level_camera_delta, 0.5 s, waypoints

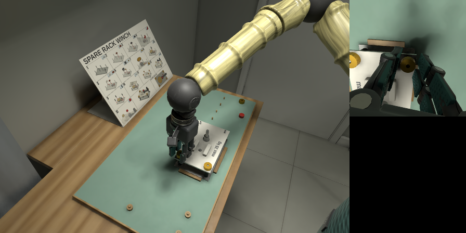R 31 610 478, 0 100 0, -77 0 64, 30. Camera 701, 1 69 72, 100 -2 0

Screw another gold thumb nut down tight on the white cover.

R500501500500379500500
